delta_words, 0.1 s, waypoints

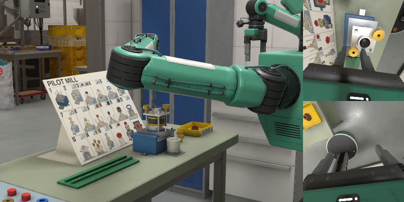R 440 136 1860, 1 100 0, 69 -1 72, 110. L -16 272 1503, 1 100 0, 80 -1 -60, 36. Camera 440, 0 17 99, 100 0 0

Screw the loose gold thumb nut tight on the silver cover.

R right 0 tipleft 1 L up 1 cw 2 close 36
